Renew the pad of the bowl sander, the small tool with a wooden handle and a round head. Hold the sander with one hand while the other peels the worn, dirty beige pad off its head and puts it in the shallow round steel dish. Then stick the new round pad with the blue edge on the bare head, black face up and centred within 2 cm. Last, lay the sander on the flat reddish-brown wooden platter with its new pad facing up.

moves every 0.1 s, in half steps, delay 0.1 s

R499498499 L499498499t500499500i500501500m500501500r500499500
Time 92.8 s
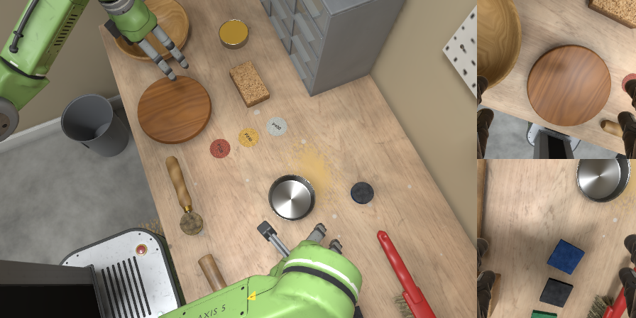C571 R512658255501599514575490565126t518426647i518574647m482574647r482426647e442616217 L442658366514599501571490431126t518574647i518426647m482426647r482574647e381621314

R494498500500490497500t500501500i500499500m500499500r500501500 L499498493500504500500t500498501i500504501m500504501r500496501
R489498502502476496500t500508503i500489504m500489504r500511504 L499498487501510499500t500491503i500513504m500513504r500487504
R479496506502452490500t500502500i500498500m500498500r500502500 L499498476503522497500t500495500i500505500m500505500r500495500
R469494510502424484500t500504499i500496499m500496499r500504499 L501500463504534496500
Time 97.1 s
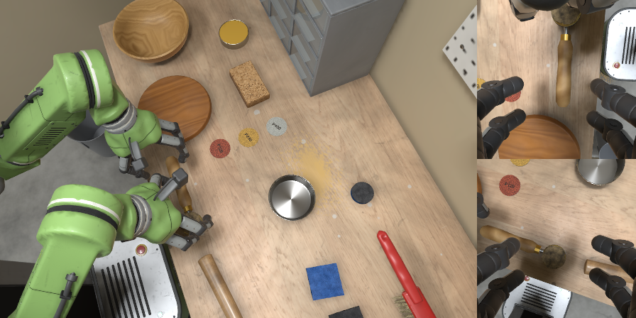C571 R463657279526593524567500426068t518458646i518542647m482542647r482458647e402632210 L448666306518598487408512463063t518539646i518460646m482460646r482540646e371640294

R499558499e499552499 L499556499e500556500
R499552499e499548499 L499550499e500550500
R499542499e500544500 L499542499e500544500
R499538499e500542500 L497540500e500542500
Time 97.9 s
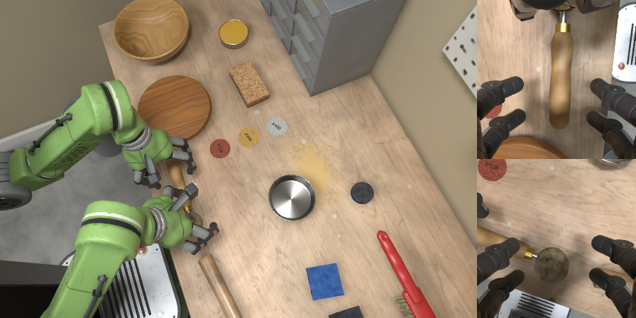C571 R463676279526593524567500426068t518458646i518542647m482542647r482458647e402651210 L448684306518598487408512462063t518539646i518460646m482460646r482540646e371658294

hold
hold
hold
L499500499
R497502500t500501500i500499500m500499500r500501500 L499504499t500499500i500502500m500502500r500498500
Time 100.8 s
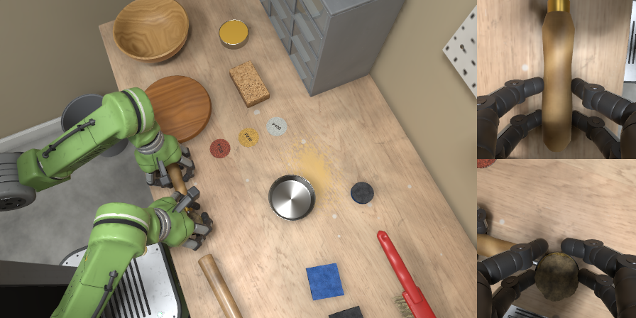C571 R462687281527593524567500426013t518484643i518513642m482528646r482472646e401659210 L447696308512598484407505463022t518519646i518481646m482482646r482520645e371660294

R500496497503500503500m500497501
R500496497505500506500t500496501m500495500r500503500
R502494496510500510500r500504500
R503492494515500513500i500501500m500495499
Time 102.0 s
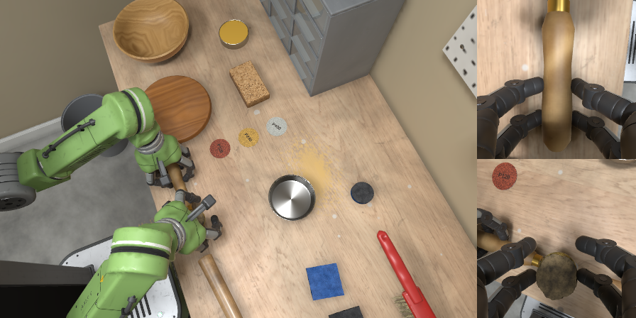C571 R466676280516592536566518427037t518474646i518526646m482528647r482472647e407655211 L447696308512598484407505463022t518519646i518481646m482482646r482520645e371660294

R501492501r500508498
hold
Rm500492498
Rr500508498
Rm500491498
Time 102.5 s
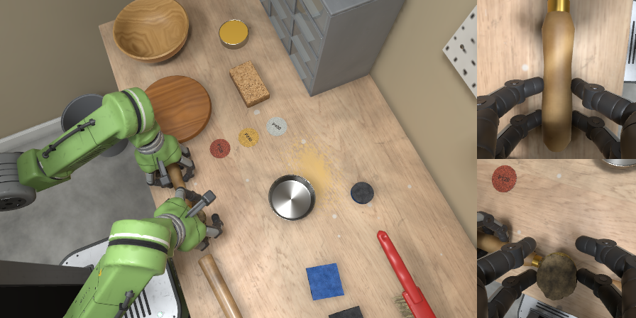C571 R466675280516592535566516427037t518474646i518526646m482527647r482473647e407654212 L447696308512598484407505463022t518519646i518481646m482482646r482520645e371660294

Rr500509498
R500500500
Rm500491498
R500500500
Rm500490498r500509498
hold
R500500500
R511500503502500496500
R527502505502502493500
R552506512503506486500r500510498
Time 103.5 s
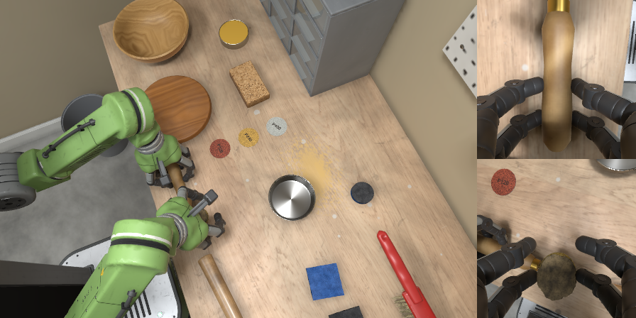C571 R469676281519591536566515427037t518474646i518526646m482527647r482473647e408655212 L447696308512598484407505463022t518519646i518481646m482482646r482520645e371660294

R573506519505510482500m500490497
R588506524506512478500
R597506524506512475500
R601508526507512472500
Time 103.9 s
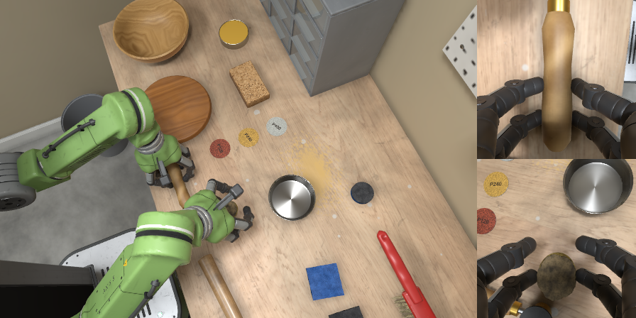C571 R488677286534586537562509422037t518474646i518526646m482526646r482473647e415657217 L447696308512598484407505463022t518519646i518481646m482482646r482520645e371660294

R600508524507512472500
R594510524508512473500
R587514523508510476500m500491498
R565514516506508480500
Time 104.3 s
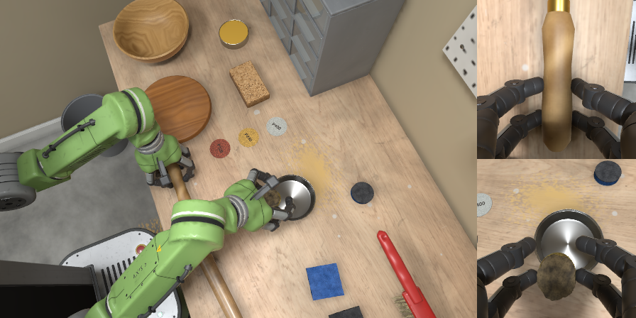C571 R509679292552577537556502417037t518474646i518526646m482526646r482473647e421659222 L447696308512598484407505463022t518519646i518481646m482482646r482520645e371660294

R542510510503506486500
R518506505r500510497
R504502502502500496500
hold
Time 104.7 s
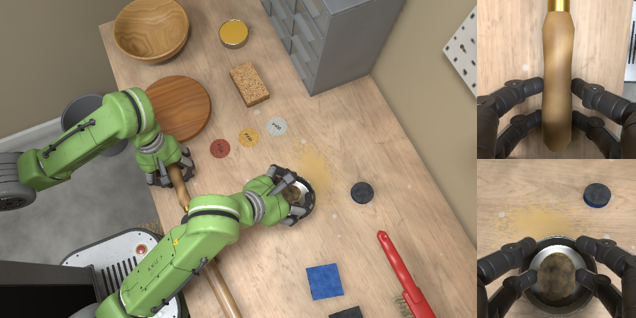C571 R515681293557573537554500416037t518474646i518526646m482527646r482473646e423660223 L447696308512598484407505463022t518519646i518481646m482482646r482520645e371660294

Rr500510498
hold
R501504501
R504512502
R507522504
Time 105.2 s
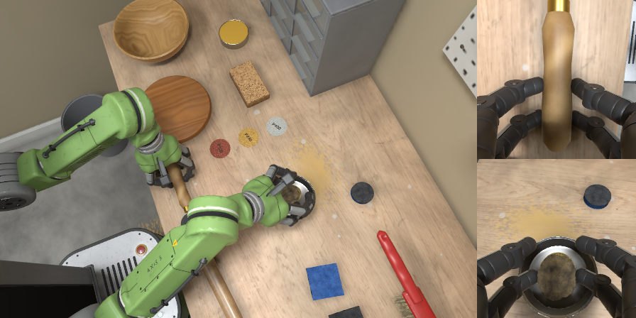C571 R515682293557573537555500416037t518474646i518526646m482527647r482474646e423660223 L447696308512598484407505463022t518519646i518481646m482482646r482520645e371660294

R510528505
R507526504
R503526503
R500520500
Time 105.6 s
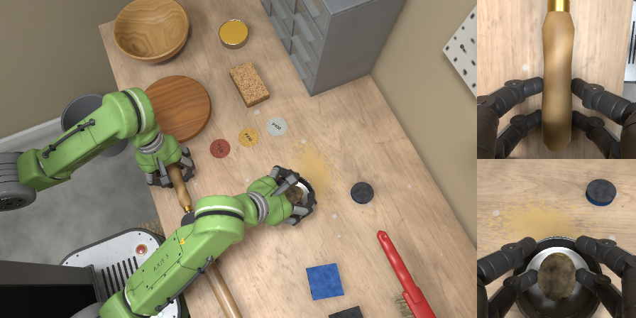C571 R517687294557573537555500416037t518474646i518526646m482527647r482474647e423662224 L447696308512598484407505463022t518519646i518481646m482482646r482520645e371660294

R499512499t500498500i500503500m500493498r500507498
Rt500492500i500508500m500500499r500501499
Rt500492500i500508500m500502499r500499499
R500500500m500503499r500497499
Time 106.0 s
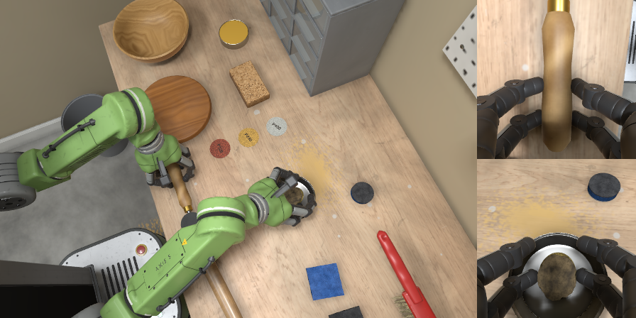C571 R517690294557573537555500416045t518469647i518530647m482528646r482473646e423662223 L447696308512598484407505463022t518519646i518481646m482482646r482520645e371660294

Ri500503500m500503499r500496499
Rm500504500r500496500
Rm500505501r500495501
Rr500496501
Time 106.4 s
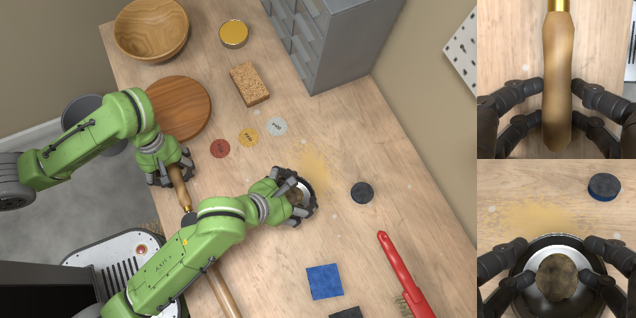C571 R517690294557573537555500416053t518466646i518534646m482532646r482468646e423662223 L447696308512598484407505463022t518519646i518481646m482482646r482520645e371660294

Rr500497501
hold
hold
R499490499t500499500i500501500m500501500r500499500
R503482500t500497500i500503500m500503500r500497500
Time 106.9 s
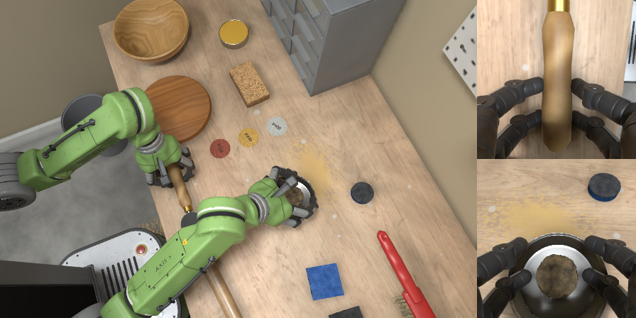C571 R517689294557573537555500416053t518465646i518535646m482535647r482465647e423662223 L447696308512598484407505463022t518519646i518481646m482482646r482520645e371660294

R517470501500504500500
R537464501500506500500
R561468503499510501500t500498500i500502500m500502500r500498500
R582478505499512501500t500497500i500503500m500503500r500497500
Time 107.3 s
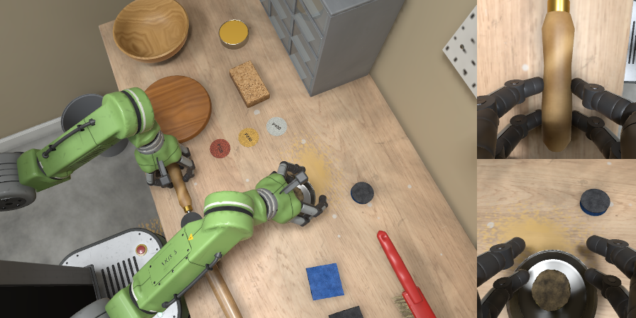C571 R524683295558574534551500414059t518463646i518537646m482537646r482463647e430657227 L447696308512598484407505463022t518519646i518481646m482482646r482520645e371660294

R595486504500514503500i500503500m500503500r500497500
R597496504500516503500t500498500i500503500r500497500
R595506504499516501500t500498500m500502500
R585512503500514500500
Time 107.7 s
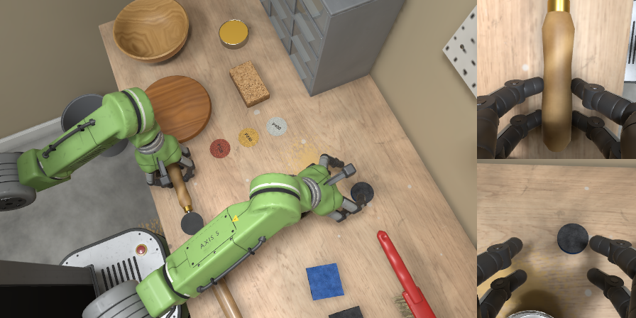C571 R545682296560575527541500409064t518460646i518540646m482540646r482460647e445645235 L447696308512598484407505463022t518519646i518481646m482482646r482520645e371660294

R559510502500510500500t500499500
R537506501
R516504499
R504502499501502499500
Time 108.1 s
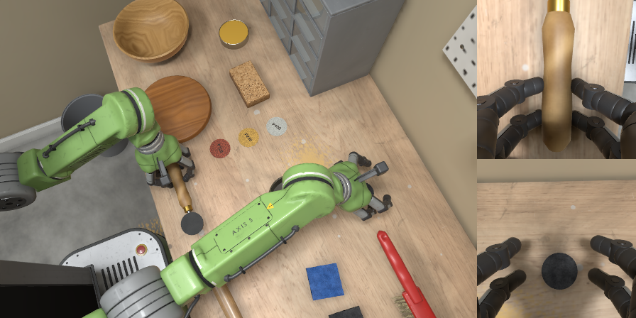C571 R555684297561576524537500407066t518459646i518540646m482541646r482460647e452637238 L447696308512598484407505463022t518519646i518481646m482482646r482520645e371660294

R499500499
hold
Rt500501500i500499500m500499500r500501500
R500506500
R504516502t500503500i500498500m500498500r500502500
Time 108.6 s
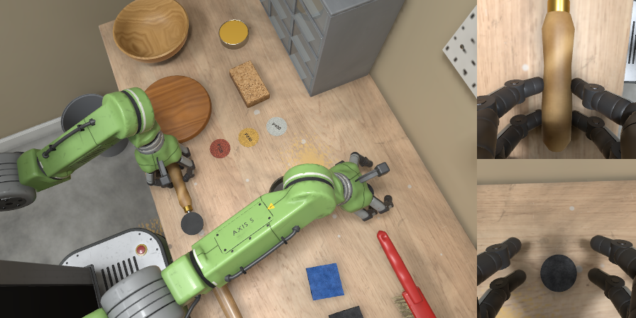C571 R555684297561575524536500407065t518459646i518540646m482540646r482460647e452638238 L447696308512598484407505463022t518519646i518481646m482482646r482520645e371660294

R507526502t500504500i500494500m500494500r500506500
R508532500t500502500i500498500m500498500r500502500
R506534500t500503500i500495500m500495500r500505500
R503528500t500501500i500501500m500501500r500499500
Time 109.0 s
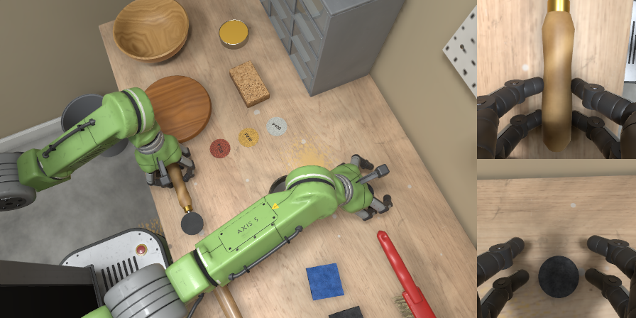C571 R557692297561575524536500407058t518463646i518537646m482537647r482463647e455636239 L447696308512598484407505463022t518519646i518481646m482482646r482520645e371660294

R500518500m500501500
R499510499i500501500m500501500r500499500
hold
hold
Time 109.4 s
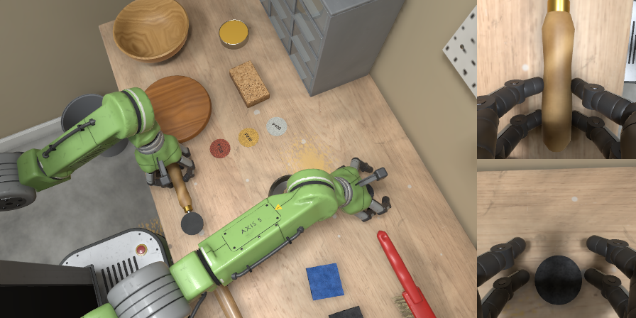C571 R557694297561575524536500407058t518463646i518537646m482537646r482463647e455636240 L447696308512598484407505463022t518519646i518481646m482482646r482520645e371660294

Rt500503500i500497500m500497500r500503500 Lr500466484
Rt500508500i500492500m500492500r500508500
Rt500503500i500496500m500496500r500504500
Rt500511498i500484497m500483497r500517497
Rt500520494i500471490m500470490r500531490
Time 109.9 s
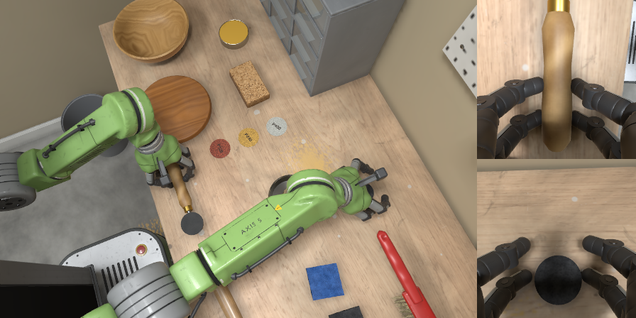C571 R557694297561575524536500407047t518469647i518532646m482533647r482467647e455636240 L447696308512598484407505463022t518519646i518481646m482482646r482520645e371660294

Rt500527491i500463485m500462485r500539485
Rt500518493i500475489m500466486r500535486
Rt500487505i500518508m500498501r500502501
hold
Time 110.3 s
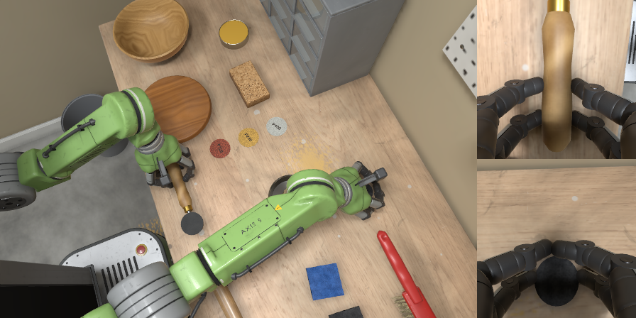C571 R557694297561575524536500407000t518490640i518502636m482526645r482474645e455636240 L447696308512598484407505463022t518519646i518481646m482482646r482520645e371660294

Ri500523509m500500502
Rr500501501
R496494498
R496484498
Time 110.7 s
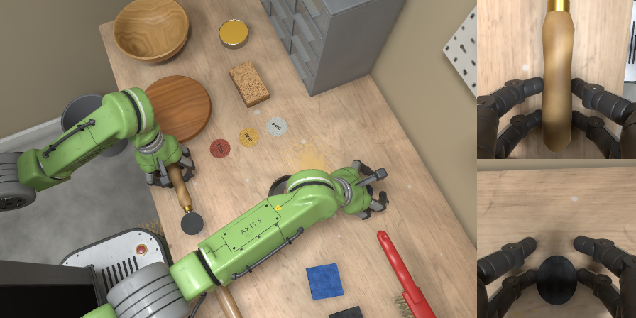C571 R557694297561575524536500407036t518474646i518526647m482528647r482472647e455637239 L447696308512598484407505463022t518519646i518481646m482482646r482520645e371660294

R492464497r500503500
R486444497m500497499
R483450497
R487462498m500496499r500504499
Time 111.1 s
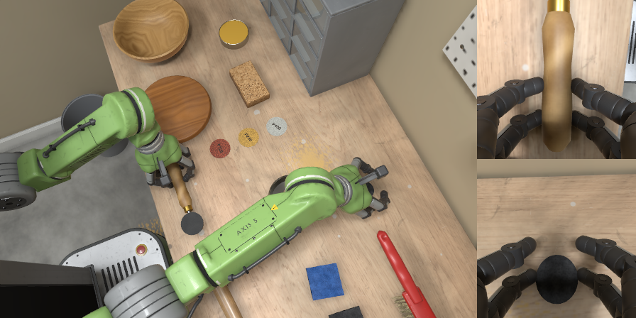C571 R555686297561575524536500407037t518474646i518526647m482528647r482472648e452638238 L447696308512598484407505463022t518519646i518481646m482482646r482520645e371660294

R493480498
Rr500505498
R499498499m500495499
Rr500505498
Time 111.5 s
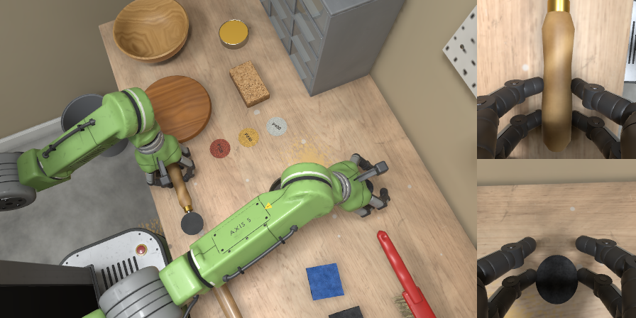C571 R554683297561575524536500407037t518474646i518526647m482528647r482472647e452638238 L447696308512598484407505463022t518519646i518481646m482482646r482520645e371660294

Rr500505499
Rm500494498r500506499
R492496497
R479492495500498500500m500494498
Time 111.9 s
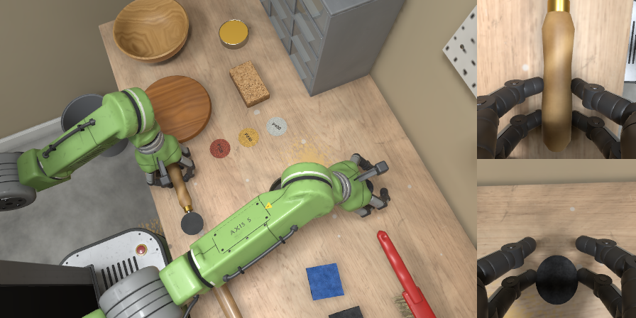C571 R554682296561575524536500407037t518474646i518526647m482528647r482472647e451638238 L447696308512598484407505463022t518519646i518481646m482482646r482520645e371660294

R455488490500494500500m500494499r500507499
R431484485500492500500m500493499
R410486480500490500500
R400490478499488501500r500507498
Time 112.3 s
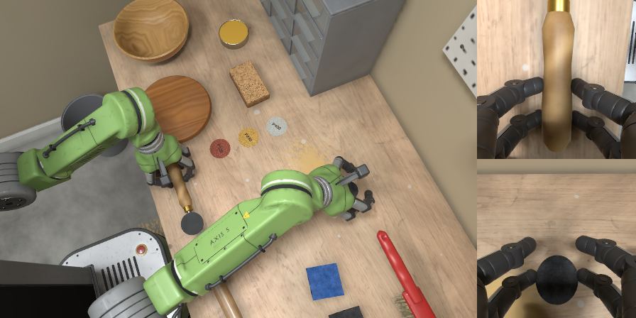C571 R540680294560575527541500409037t518474646i518526647m482528647r482472647e441648232 L447696308512598484407505463022t518519646i518481646m482482646r482520645e371660294

R395496478499488501500r500508498
R395498478499490501500m500492498
R395502478499490501500
R395502478499488501500
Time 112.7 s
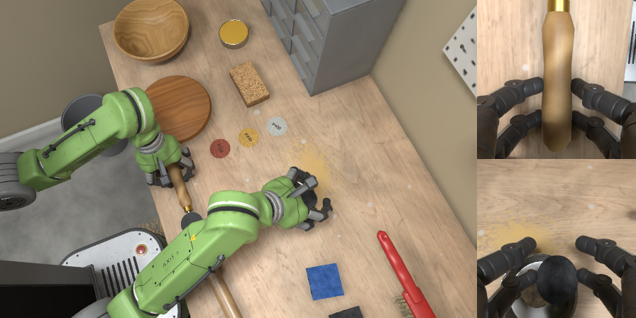C571 R518679289558575532549500413037t518474646i518526647m482528647r482473647e425658224 L447696308512598484407505463022t518519646i518481646m482482646r482520645e371660294

R395502478499488501500r500508498
R395500478499488501500m500492498
R395500478499488501500
R395500478500488503500m500491498
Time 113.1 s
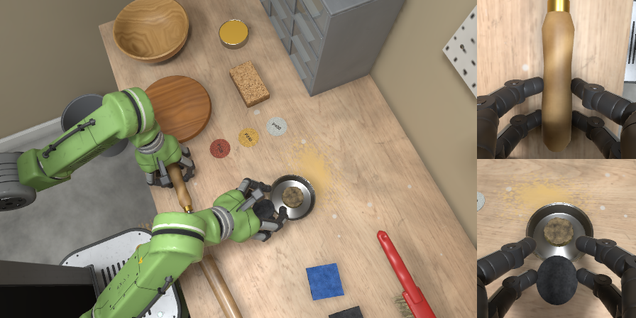C571 R493679284555575537557499418037t518474646i518526647m482527647r482473646e410664214 L447696308512598484407505463022t518519646i518481646m482482646r482520645e371660294

R395502478500488503500r500508498
R397504478499488501500
R406506481500490500500r500509498
R414510485500490500500
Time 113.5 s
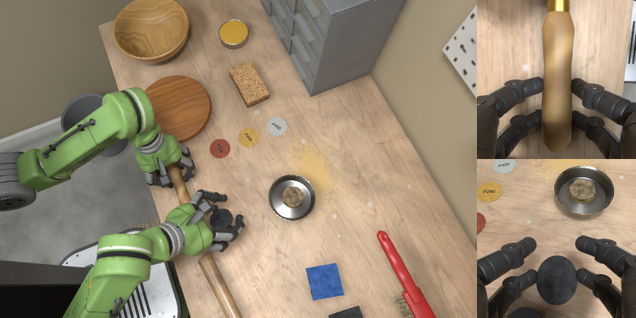C571 R472680279552575542563499423037t518474646i518526647m482527647r482473646e396667202 L447696308512598484407505463022t518519646i518481646m482482646r482520645e371660294

R430514489500492503500m500491498
R446518498500494503500
R466520505499496501500
R483520508
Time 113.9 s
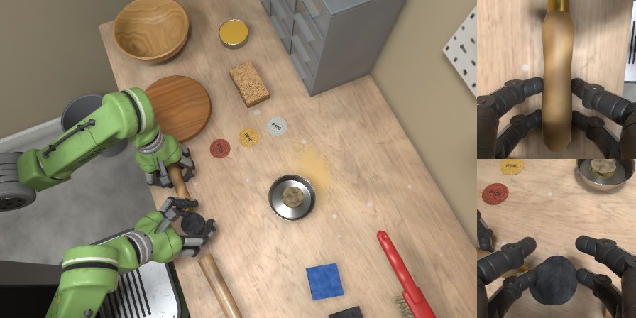C571 R462683279550575543566499425037t518474646i518526647m482527647r482473646e390668195 L447696308512598484407505463022t518519646i518481646m482482646r482520645e371660294

R491518508
R496514504m500491498
R499510501r500509499
R500510500m500490498
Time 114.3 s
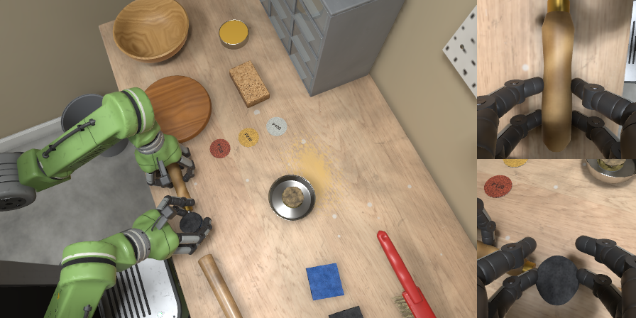C571 R461685280550575543566499425037t518474646i518526647m482527647r482474646e390669195 L447696308512598484407505463022t518519646i518481646m482482646r482520645e371660294

R499510499
hold
Rt500494500i500506500m500497499r500502499
Rt500489500i500511500m500503499r500495499
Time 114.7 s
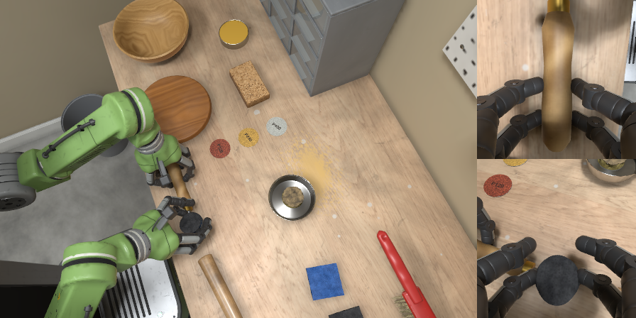C571 R461686280550575543566499425039t518473647i518527647m482527646r482474647e390669195 L447696308512598484407505463022t518519646i518481646m482482646r482520645e371660294

Rm500505499r500493499
Rm500507500r500492500
Rm500507500r500492500
Rm500506500
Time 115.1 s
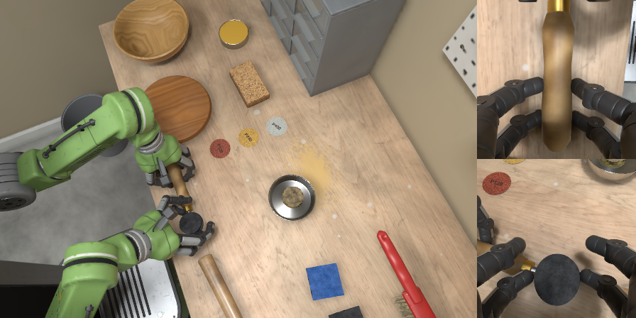C571 R461687280549576543566499425058t518463646i518537647m482533646r482466646e390669195 L447696308512598484407505463022t518519646i518481646m482482646r482520645e371660294

Rm500504500r500497500
Rm500502501
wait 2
R497494497t500498500i500502500m500501500r500498500
R496488493t500497500i500503500m500503500r500497500
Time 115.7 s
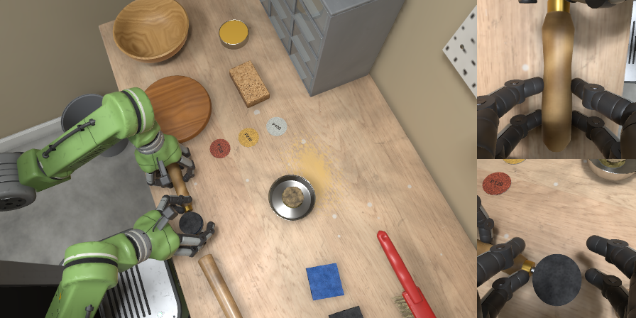C571 R461686280549576543566499425058t518463646i518537647m482537647r482463646e390669194 L447696308512598484407505463022t518519646i518481646m482482646r482520645e371660294

R495478486499500501500 L499502499
R495470480497500503500t500498500i500503500 L499500499
R499464473494500508500t500498500m500502500r500498500 L497490500
R504460469488500514500t500497500i500503500m500503500r500497500 L497476503
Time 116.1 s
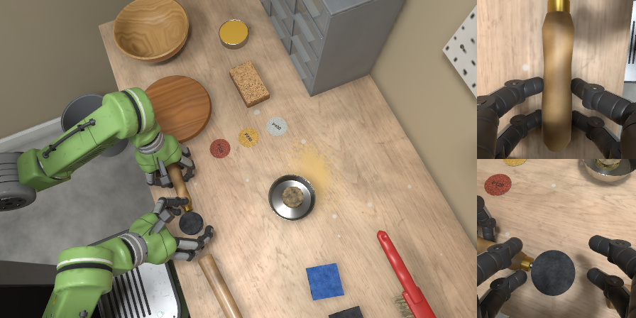C571 R460681277548577542567499425064t518460646i518540647m482540647r482460646e390667195 L447696308511598484407505463022t518519646i518481646m482482646r482520645e371660294

R507458466484500518500 L496458507t500477490i500533484m500533483r500470487
R510458464481500521500e533464538 L494450508t500475488i500536481m500536480r500467484
R511460465482500519500 L494454508
R508464471484500518500e534468534 L496468507e507488504
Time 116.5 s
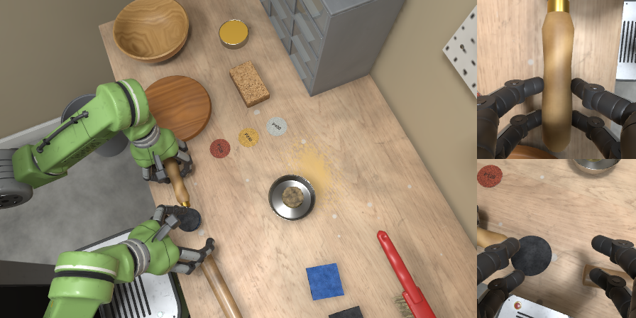C571 R462673269537587533567500426069t518457646i518542647m482542647r482458646e396659201 L446688309512598484407505463022t518519646i518481646m482482646r482520646e371653295

R505476479488500514500e522488520 L497484503e506500503
R503482486491502508500
R502490493
R499496496499500501500
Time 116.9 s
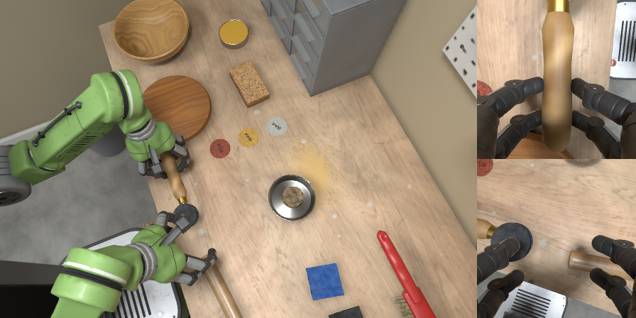C571 R463669265530592526566500425069t518457646i518542647m482542647r482458646e400655205 L446685310512598484407505463022t518519646i518481646m482482646r482520645e372653295

hold
hold
L497498514
L493498531
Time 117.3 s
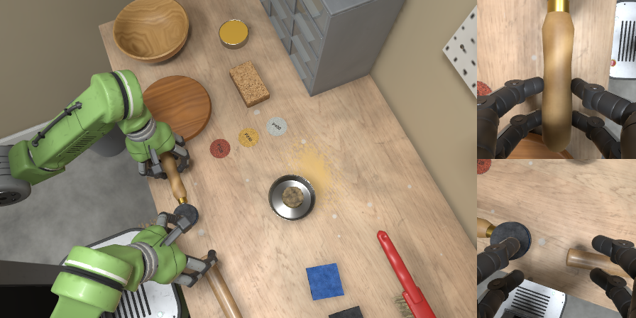C571 R463668265530592526567500425069t518457646i518542647m482542647r482458646e400655205 L446685310512598484407505463022t518519646i518481646m482482646r482520645e372653295

L488496558
L486496582
L484496597
L481498603
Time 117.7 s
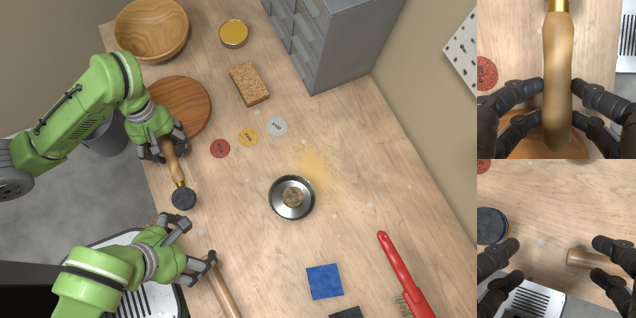C571 R463668265530592526567500425069t518457646i518542647m482542647r482458646e400655205 L444685324512598484407505463022t518519646i518481646m482482646r482520645e375652300

L480496604
L481496603
L481498600
L483502593
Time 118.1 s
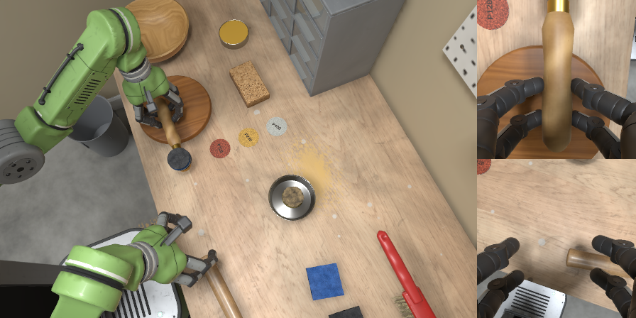C571 R463668265530592526567500425069t518457646i518542647m482542647r482458646e400655205 L440685347512598483407505463022t518519646i518481646m482482646r482520645e379649310

L486508576e514494541
L488514558e509496530
L492516535e504502519
L497516517e503506509
